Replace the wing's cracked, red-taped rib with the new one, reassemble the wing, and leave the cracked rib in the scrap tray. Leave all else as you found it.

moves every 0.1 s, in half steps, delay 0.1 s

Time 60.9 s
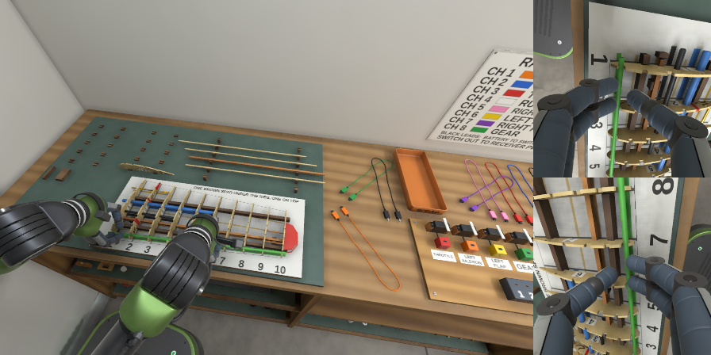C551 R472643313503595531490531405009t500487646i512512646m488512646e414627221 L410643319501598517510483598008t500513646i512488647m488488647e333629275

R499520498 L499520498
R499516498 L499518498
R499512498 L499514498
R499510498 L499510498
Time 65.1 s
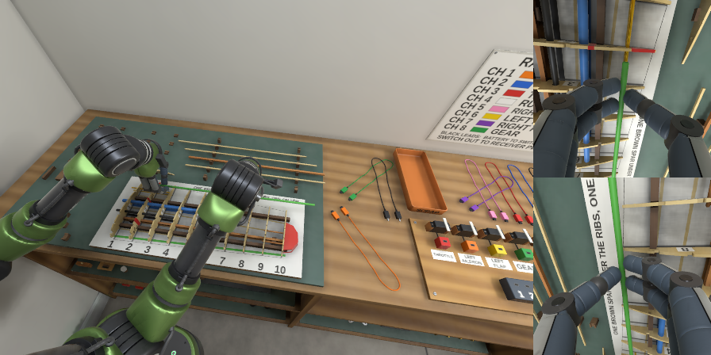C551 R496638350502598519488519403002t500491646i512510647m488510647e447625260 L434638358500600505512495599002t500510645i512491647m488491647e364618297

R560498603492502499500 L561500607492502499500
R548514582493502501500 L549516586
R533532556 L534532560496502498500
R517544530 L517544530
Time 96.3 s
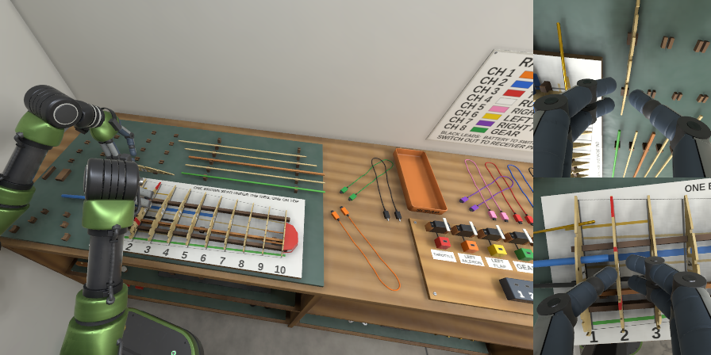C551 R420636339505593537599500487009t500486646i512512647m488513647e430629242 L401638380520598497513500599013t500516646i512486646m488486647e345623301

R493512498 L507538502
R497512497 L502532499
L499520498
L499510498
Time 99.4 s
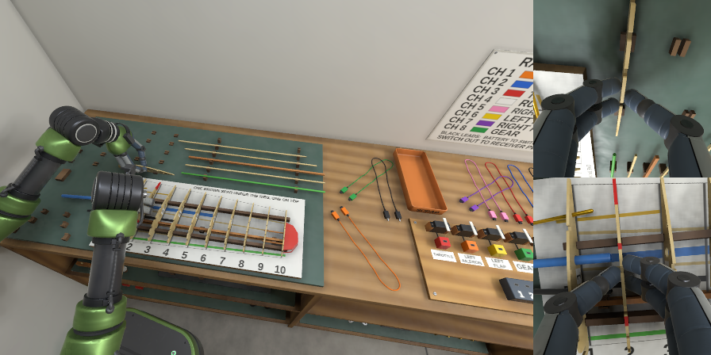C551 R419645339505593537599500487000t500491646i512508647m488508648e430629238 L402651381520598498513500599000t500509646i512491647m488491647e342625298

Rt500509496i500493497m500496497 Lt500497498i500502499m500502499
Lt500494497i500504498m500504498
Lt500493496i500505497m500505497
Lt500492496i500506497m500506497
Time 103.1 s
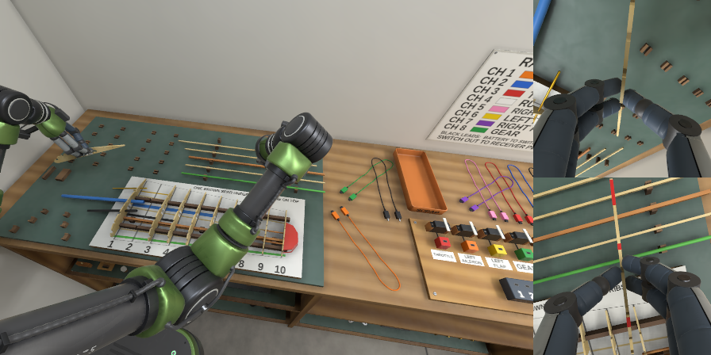C551 R516627364511593535595501469000t500493646i512508647m488509646e473606282 L365632380519598510455500589000t500508645i512492646m488492647e334627294

R611486529 L453490497500478500500
R590488522502506499500 L461492496498482501500
R571490517 L469494497498488501500
R543492509 L480496498500492500500
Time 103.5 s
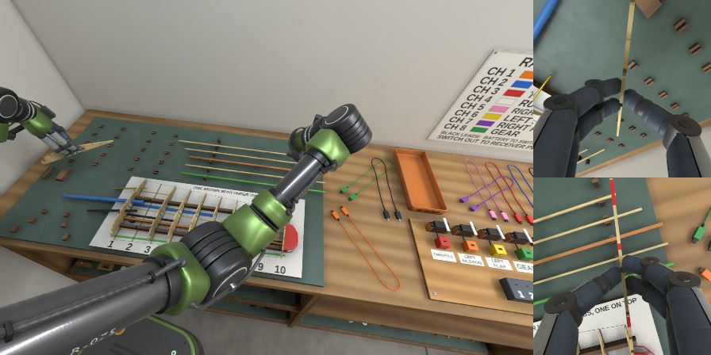C551 R535625369512593535594500466000t500493646i512508647m488509646e484595287 L357630380518598512444500583000t500508645i512492646m488492647e333627294

hold
hold
hold
hold
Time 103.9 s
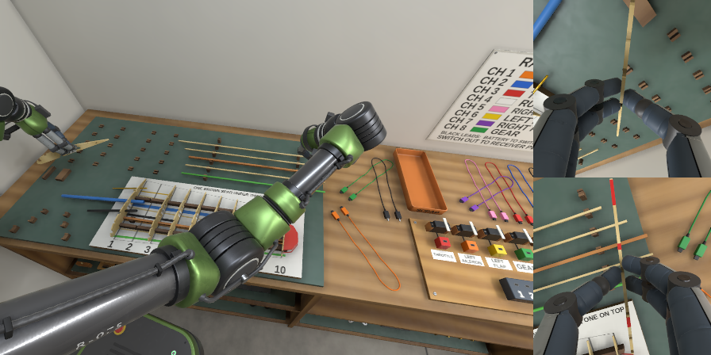C551 R539625370513593535594500465000t500493646i512508647m488509646e486593288 L356630380517598512442500582000t500508645i512492646m488492647e333627294

hold
hold
R497498500
hold
hold
Rt500507498m500494498
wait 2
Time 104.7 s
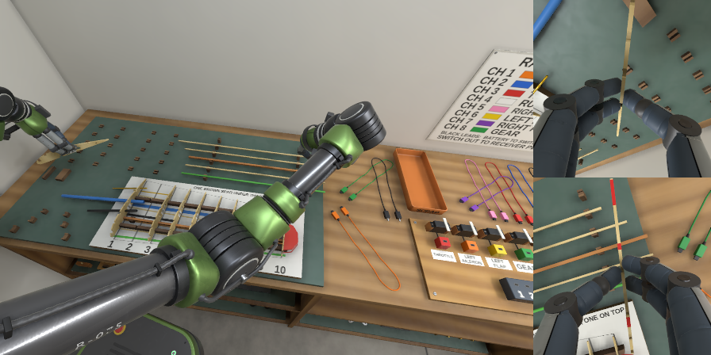C551 R539625370513593535594500465000t500493646i512508647m488509647e486593288 L356630380517598512442500582000t500508645i512492646m488492647e333627294

B500498500
B500494502
B500487504
Lt500494498m500507497 B501479505
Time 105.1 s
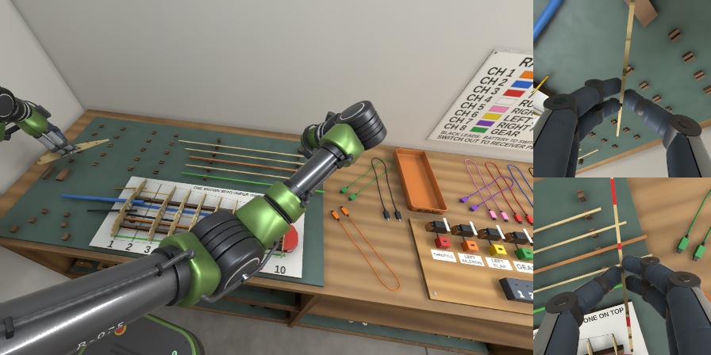C551 R540624370513593535594500466000t500493646i512508647m488509647e488593287 L357630379517598512442500581000t500508645i512492646m488492647e335627292

R503500497 B501471506
B501465508
B502459510
B502454511
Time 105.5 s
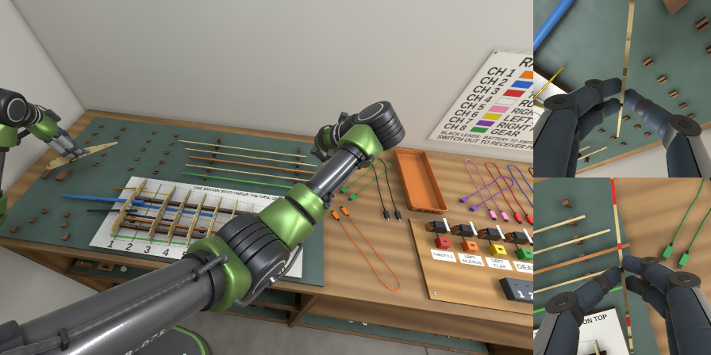C551 R551625370512593536595500468000t500493646i512508647m488509647e501593286 L368630375517598513440500580000t500508646i512492646m488492646e348627288

B502449513
B502444514
B503440514
R500500497 B503437515
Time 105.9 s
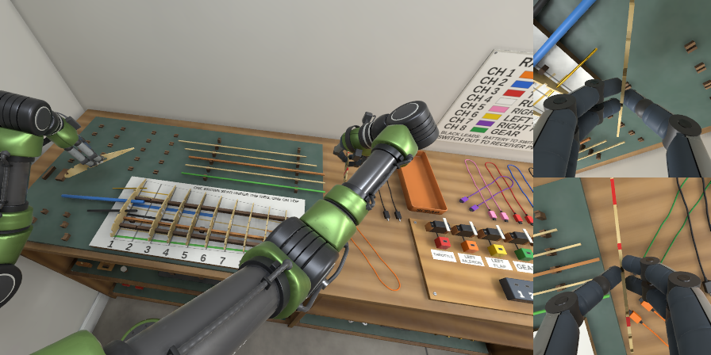C551 R569624371511593536596500472000t500493646i512508647m488509647e522593285 L385630368517598513437500577000t500508646i512492646m488492646e369627280

R500500497 B503435516
B502434516
B502433516
B503433516
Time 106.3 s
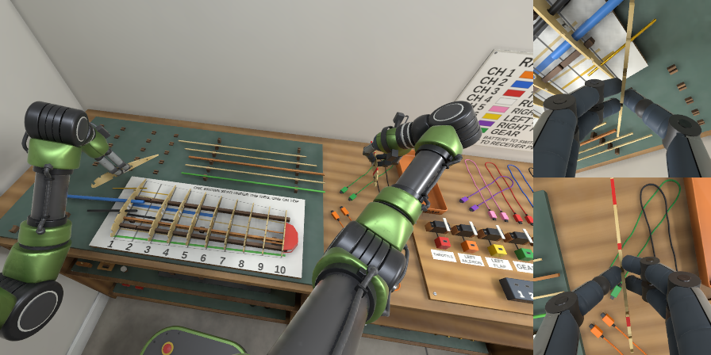C551 R590625372509593536597500477000t500493646i512508647m488509647e547593284 L407630361516598514433500574000t500508646i512492646m488492646e394627272

B503434516
B503435516
B503437515
B502441514
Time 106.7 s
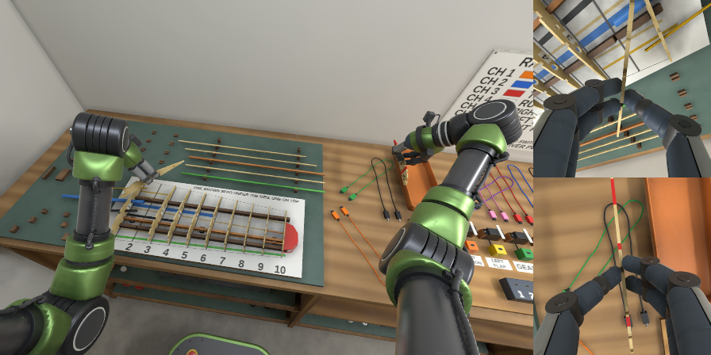C551 R611625375507593537598500481000t500493646i512508647m488509647e572593285 L429630355515598515430500571000t500508646i512492646m488492646e420627265

B502445513
B502449512
B502455511
B501461510
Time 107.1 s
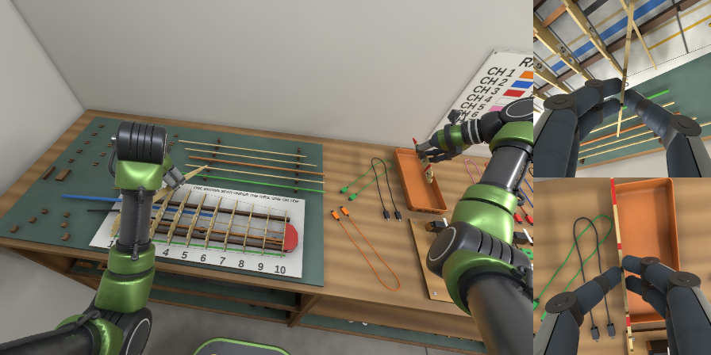C551 R627625377505593537599500485000t500493646i512508647m488509647e591593286 L446630350514598516427500568000t500508646i512492646m488492646e441627261

B501466508
B501472507
B501480505
L496500498 B501487503
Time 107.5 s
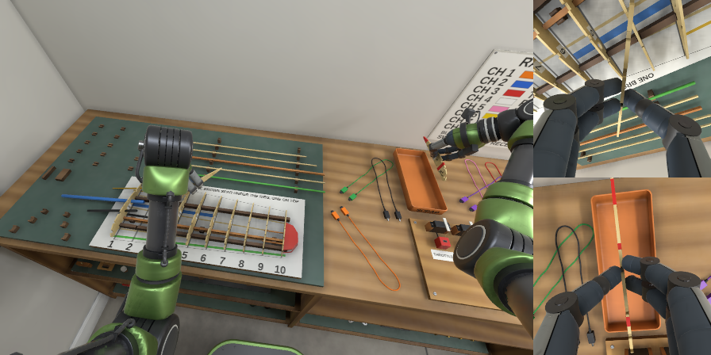C551 R636625379504593537599500487000t500493646i512508647m488509647e602593287 L456630348514598516425500567000t500508646i512492646m488492646e452627259

hold
hold
hold
hold
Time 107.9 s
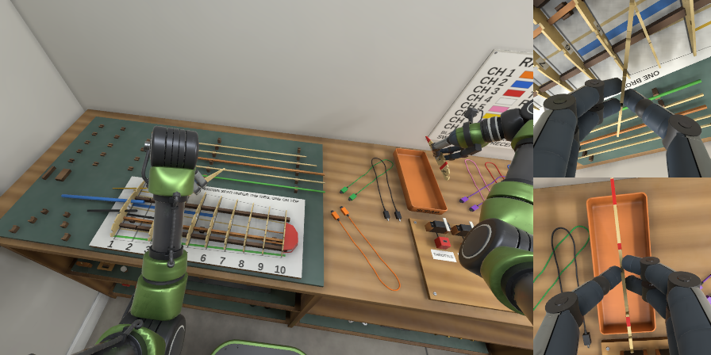C551 R636625380505593537599500487000t500493646i512508647m488509647e603593287 L456630348514598516425500567000t500508646i512492646m488492646e453627259

hold
hold
hold
hold
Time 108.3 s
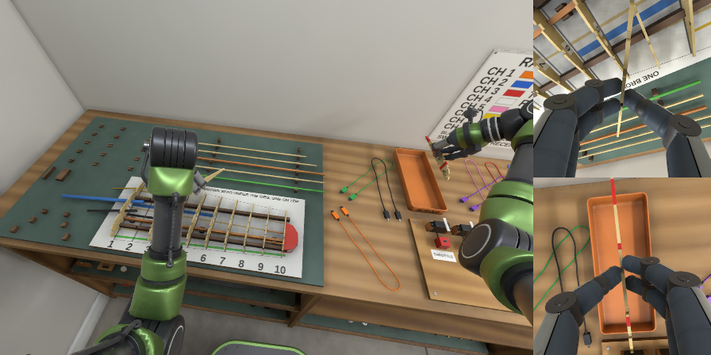C551 R637625380505593537599500487000t500493646i512508647m488509647e604593287 L456630348514598516425500567000t500508646i512492646m488492646e453627259

hold
R495508497 L486500496500494500500
R496520495500502497500 L474502490500490500500
R495540494 L456504487499482498500
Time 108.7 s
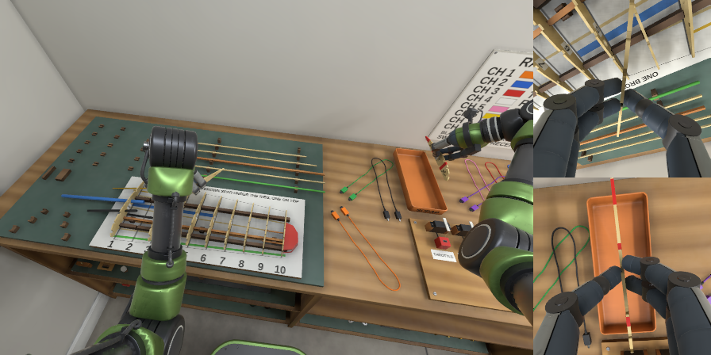C551 R637626379505593537599500487000t500493646i512508647m488509647e603593287 L455630348513598516424500565000t500508646i512492646m488492646e453627258

R494552492501504494500t500507496i500494498m500493497 L442506483499474498500
R491564492501504494500 L427508480499468498500
R491572492502504493500 L417508477499462498500
R492574493 L410508475497460497500
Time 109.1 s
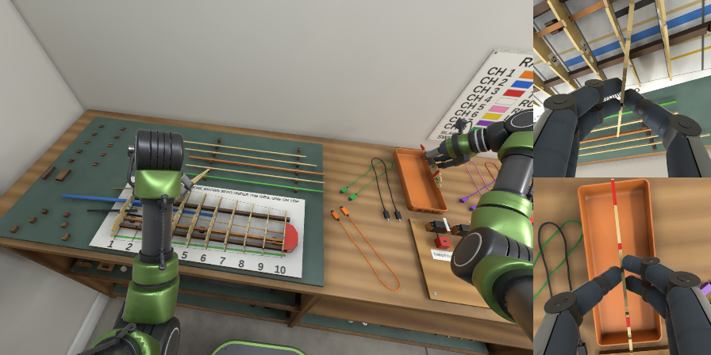C551 R636636379508592537599497485000t500493646i512508647m488508646e600598284 L444632345512598517414501551000t500508646i512492646m488492646e451628256

R493574495502502496500 L407510475496458498500
R496562495 L410510475497460500500
R497552497 L414510477497462500500
R497538497 L426508478499468498500i500506497m500506498
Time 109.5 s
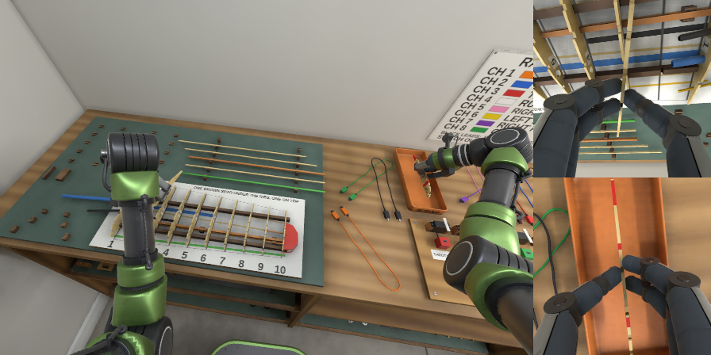C551 R635648378510592538599496484000t500493645i512508647m488508646e599600283 L429633342509598518405503530000t500508646i512492646m488492646e449628256

R497528497 L438506481499472498500
R499520498 L452504485497478500500
R500514497 L463504489498484501500
R500508497 L477514493500490500500
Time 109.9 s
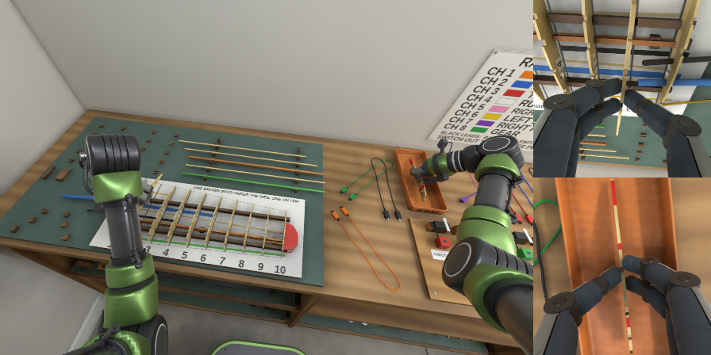C551 R635652378510592538599495484000t500493645i512508647m488508646e599601282 L420634339507598518401504516000t500508646i512493646m488492647e447627256

L489522496
L497530497500498500500
R499498498 L499530498
L499528498
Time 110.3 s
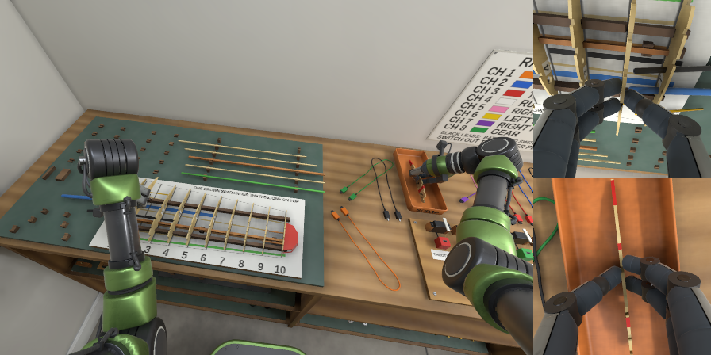C551 R635653378510592538599495484000t500493645i512508647m488508646e599601282 L419639339507598519401504514000t500508646i512493646m488492647e447628254

L499522498
hold
hold
hold
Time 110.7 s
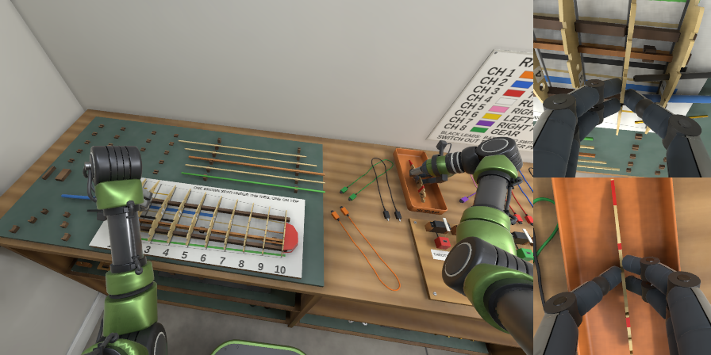C551 R635653378510592538599495484000t500493645i512508647m488508646e599601282 L419642339507598519401504514000t500508646i512493646m488492647e448628252

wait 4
R500498497
hold
hold
L500504497503498500500
L500508497506498501500
Rt500506498 L500510497
L500510497
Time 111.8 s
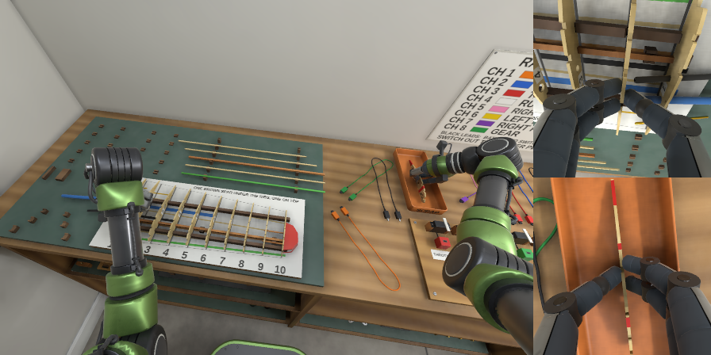C551 R636653378510592538599495484000t500493645i512508647m488508646e599601282 L419643339506598520401504513000t500508646i512493646m488492647e448628251

L500510497
L500510497t500493497i500505498
L499508498
L499506498
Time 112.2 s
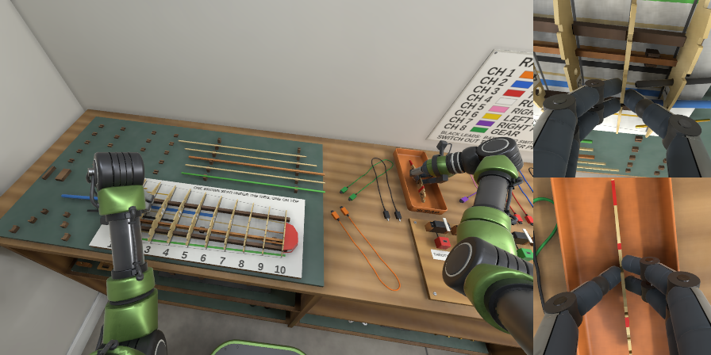C551 R636653378510592538599495484000t500492646i512508647m488508646e599601282 L419644339506598521401503513000t500508646i512493646m488492647e448629250

hold
hold
L499500498
hold
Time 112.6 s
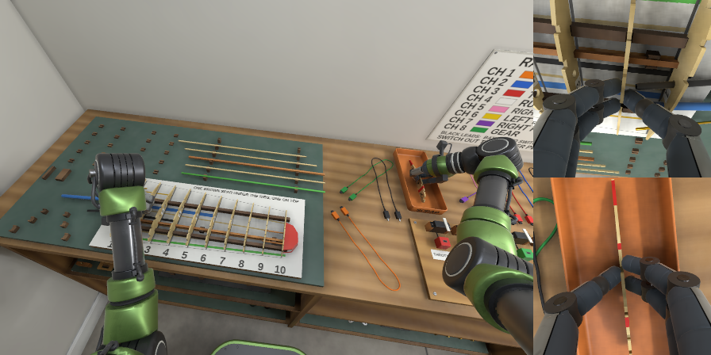C551 R636653378510592538599495484000t500492646i512508647m488508646e599601282 L419645339506598521401503513000t500508646i512492646m488492647e448629249

hold
Rt500504499i500497499m500497499 Lt500497499i500503499m500503499
Rt500500499i500499500m500499500 Lt500501500i500501500m500501500
Rt500498500i500502500m500502500 Lt500502500i500498500m500498500
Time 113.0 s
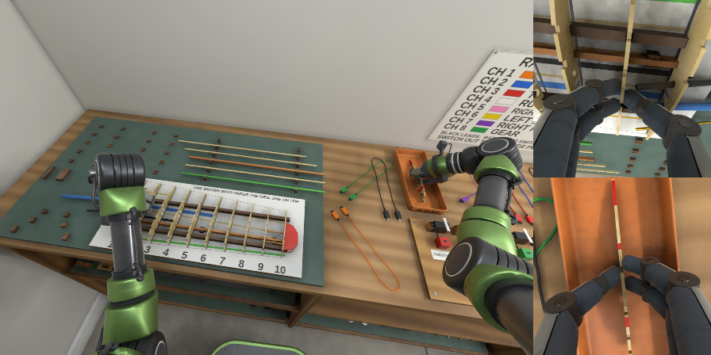C551 R636653378510592538599495484000t500492646i512508647m488508647e599601282 L419645339506598521401503513000t500509646i512492646m488492647e448629249

Rt500497500i500503500m500503500 Lt500503500i500497500m500497500
Rt500496500i500504500m500504500 Lt500503500i500496500m500495500
Rt500495500i500505500m500505500 L499500498t500503500
Ri500503500m500503500
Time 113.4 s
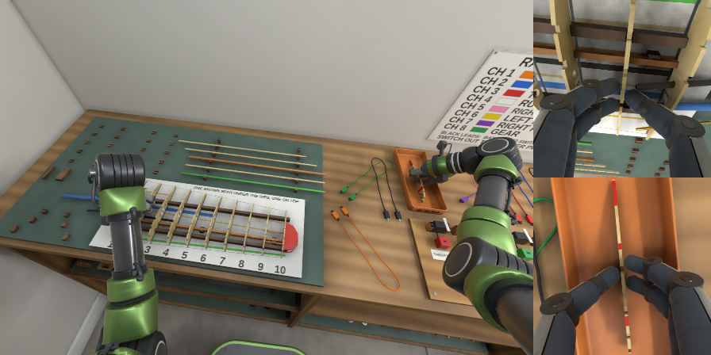C551 R636653378510592538599495484008t500487646i512512647m488512647e599601282 L419645339506598521401503513007t500512646i512489647m488488647e448629249

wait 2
Rt500500499
R499494498i500500499 L499498498
R499488498 L499494498
R499478498 L499488498
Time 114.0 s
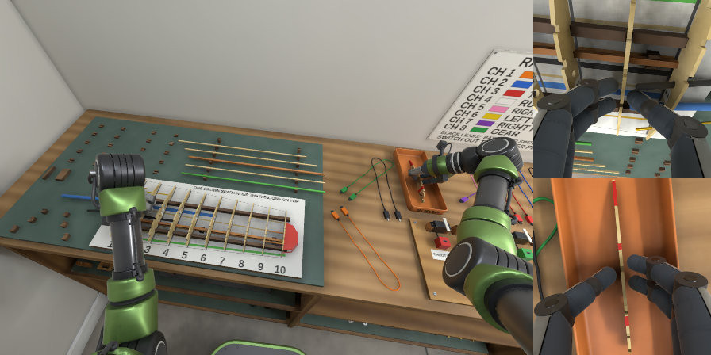C551 R636653378510592538599495484011t500485645i512513647m488513647e599601282 L419645339506598521401503513009t500513646i512488647m488487647e448629249

R499468498 L499482498
R497454497 L499476498
R499438498 L499466498
R495426497498504501500 L506460495500504500500
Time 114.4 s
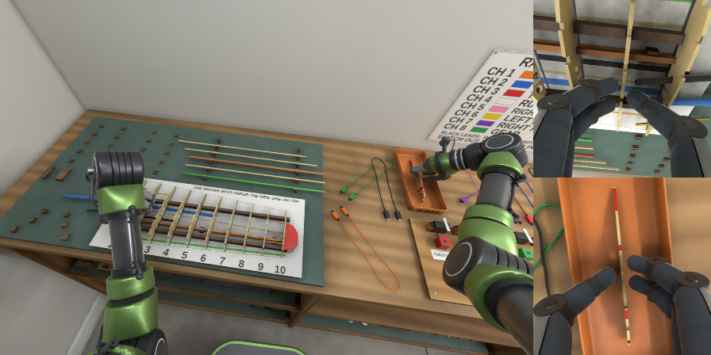C551 R636647378510592538599495484011t500485645i512513646m488513647e599600283 L419642339506598521401503513009t500513646i512488647m488487647e448628251

R489418496498512504500 L518456493501512502500
R480428491496522508500 L536464487500522503500
R473450489496532511500 L551476484500532503500
R469470487496538514500 L562490481497540503500
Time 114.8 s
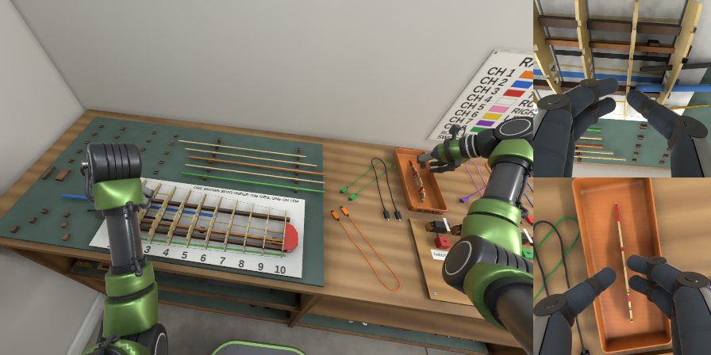C551 R634635378511593536597498476011t500485645i512513646m488513647e598601282 L423635338507598521402502521009t500513646i512488647m488487647e448628251

R464482488496542514500 L566496483497544503500
R464486488494542515500 L567498481498546501500
R461488487494542515500 L567500481500546503500
R463486486494542515500 L569500480500544503500
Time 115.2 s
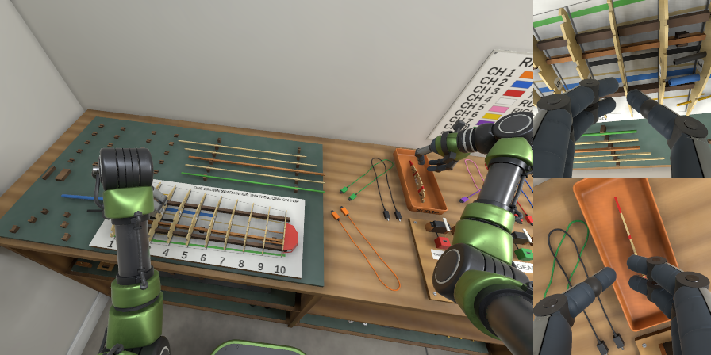C551 R628632376511595530589504454011t500485645i512513646m488514647e594605280 L434635335510598517410501544009t500513646i512488647m488487647e450629246

R464486488496542514500 L569500480500544503500
R464486488497542515500 L569500480498544501500
R464488488496542514500 L567500481498546501500
R464488488496542514500 L567498481498546501500
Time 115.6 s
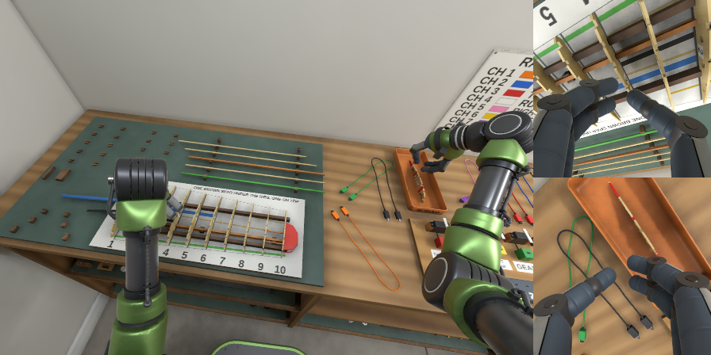C551 R622630374510596525574510434011t500485645i512513646m488514647e589609277 L445635332512598514425500566009t500513646i512488647m488487647e451629241

R464486488496542514500 L567498481498546501500
R464486488494542515500 L567498481500544503500
R466486486494542515500 L569500480498544504500
R464486488494542515500 L569500480497544503500
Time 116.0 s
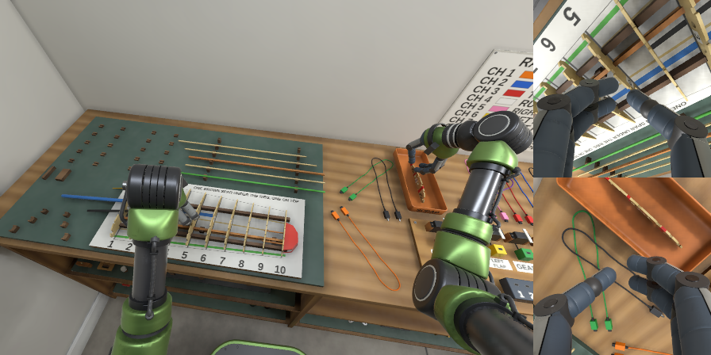C551 R616628372507598520555513417011t500485645i512513646m488514647e586611276 L457635329513599510445499583009t500513646i512488647m488487647e451629238

R465488485496542514500 L569500480498544501500
R466486486496544514500 L569498480498544501500
R464488488496542514500 L569498480498546501500
R466488486496542514500 L565498481498544501500
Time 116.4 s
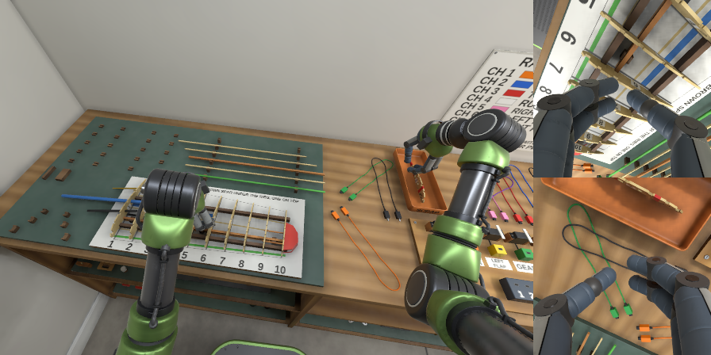C551 R611626370503599516531514406011t500485645i512513646m488514647e582613274 L469635326513599505468499595009t500513646i512488647m488487647e451629238

R468488490496538514500 L560500482498540501500
R475490492496530511500 L546500486498530501500
R485492494 L528500490500518500500
L512498496500508500500
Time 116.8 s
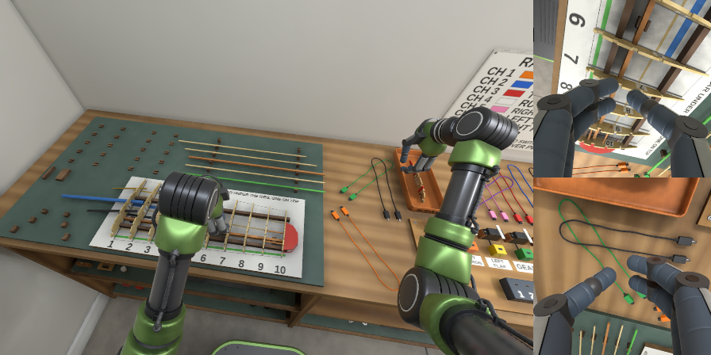C551 R606625369499599514510514401011t500485645i512513646m488514647e580614274 L478635323512599501489500599009t500513646i512488647m488487647e451629238

hold
hold
hold
hold
B500504499
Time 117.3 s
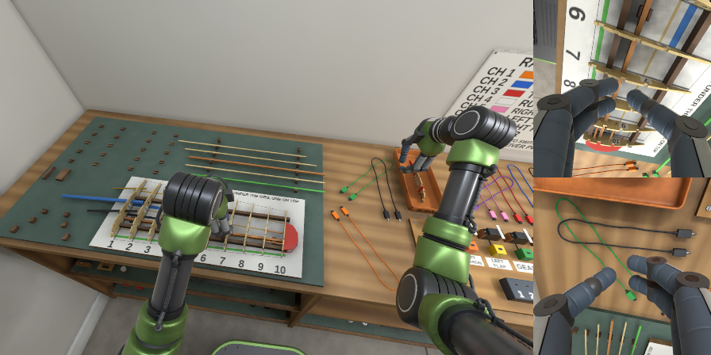C551 R605625368498599513509513401011t500485645i512513646m488514647e580614274 L479635323512599501491500600009t500513646i512488647m488487647e451629238

B500511497
L496500498 B499520495
B499528493
B499536492
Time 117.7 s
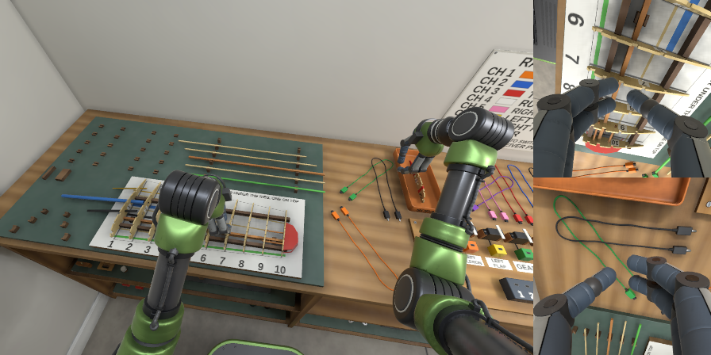C551 R602625368498599513508513401011t500485645i512513646m488514647e573614273 L475635323512599501492500600009t500513646i512488647m488487647e444629239

B499542490
B499548488
B500554486
B500559485
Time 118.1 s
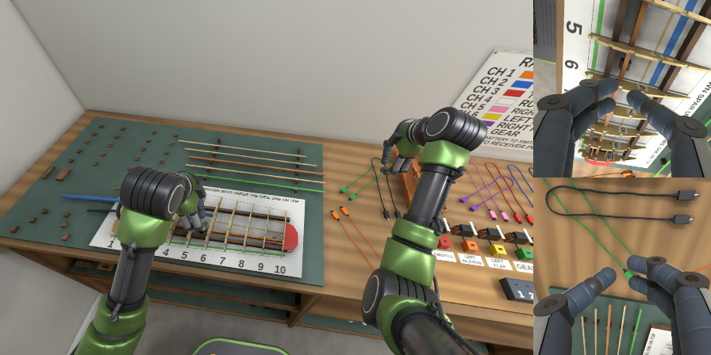C551 R587625366499599513505513401011t500485645i512513646m488514647e554614273 L459635326512599501495500600009t500513646i512488647m488487647e424629243

B499563485
R496498498 B499567484
B499569483
B499570482
